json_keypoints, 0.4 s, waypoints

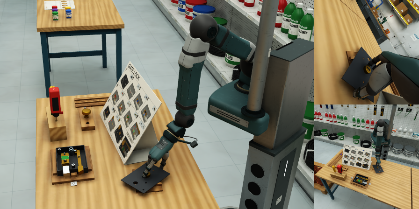R 169 460 28, 19 10 -98, 4 99 11, 53, tips 15 2 125, 15 95 126, 6 45 63. Base. Camera -753 1470 1080, 59 -65 -48, -73 -69 3
{"arm": {"points": [146.4, 447.3, 145.2, 167.3, 423.5, 23.9, 169.9, 495.8, 31.9], "thumb": [15.0, 2.2, 124.6], "index": [15.4, 95.4, 126.2], "middle": [6.3, 44.7, 62.6]}, "base": [0.0, 0.0, 0.000]}

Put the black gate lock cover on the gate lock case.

{"arm": {"points": [165.6, 443.1, 146.3, 147.9, 433.8, 24.4, 169.3, 487.8, 31.2], "thumb": [16.4, 11.2, 124.8], "index": [15.6, 88.2, 127.4], "middle": [6.3, 44.8, 62.6]}}
